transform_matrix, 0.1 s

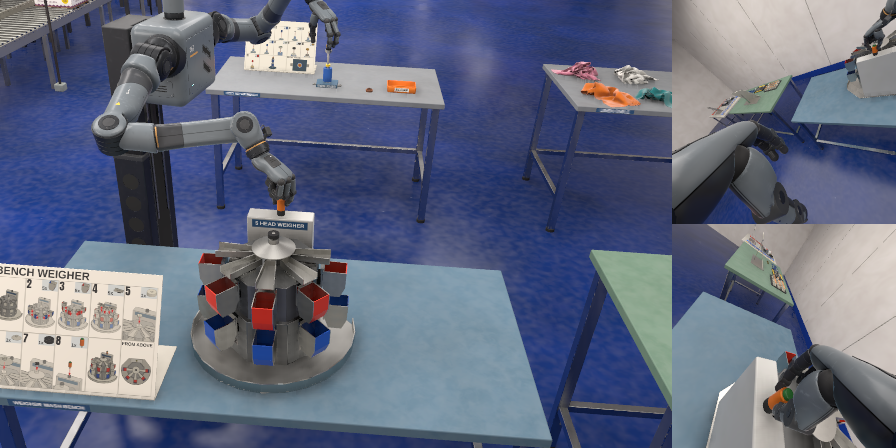R 526 -454 1066, 1 -1 -100, 93 -37 2, 4, tips 15 32 123, 25 61 124, 6 45 63, -14 43 57. L 470 281 1312, 1 1 -100, -86 51 0, 69, tips 17 -4 124, 27 -89 125, 6 -89 125, -13 -40 67. Base. Camera 923 -1870 1865, -15 85 -51, 98 20 5
right matrix: 0.374 0.927 0.011 0.526 0.927 -0.374 -0.013 -0.454 -0.008 0.015 -1.000 1.066; gripper: 0.004; thumb: 0.015 0.032 0.123; index: 0.025 0.061 0.124; middle: 0.006 0.045 0.063; ring: -0.014 0.043 0.057
left matrix: -0.507 -0.862 0.005 0.470 -0.862 0.507 0.011 0.281 -0.012 0.001 -1.000 1.312; gripper: 0.069; thumb: 0.017 -0.004 0.124; index: 0.027 -0.089 0.125; middle: 0.006 -0.089 0.125; ring: -0.013 -0.040 0.067
base: 0.000 0.000 0.000

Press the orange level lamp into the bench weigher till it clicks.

right matrix: 0.373 0.928 0.013 0.526 0.928 -0.373 -0.016 -0.455 -0.010 0.018 -1.000 1.069; gripper: 0.000; thumb: 0.019 0.051 0.117; index: 0.023 0.043 0.116
left matrix: -0.507 -0.862 0.006 0.469 -0.862 0.507 0.011 0.281 -0.012 0.000 -1.000 1.313; index: 0.028 -0.089 0.125
